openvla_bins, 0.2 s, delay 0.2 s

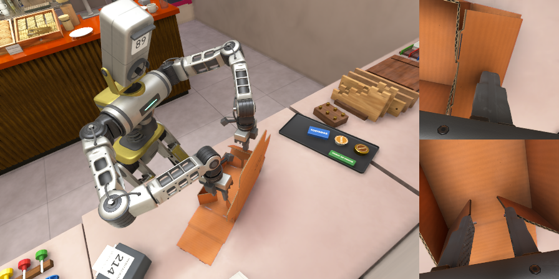R 38 204 840, 20 70 68, 84 23 -49, 38. L 152 32 958, 12 69 72, 50 -67 55, 0. Base. Camera 829, -12 -69 -72

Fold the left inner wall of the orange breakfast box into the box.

128 127 128 128 128 128 88 125 133 124 128 128 128 51 128 128 128
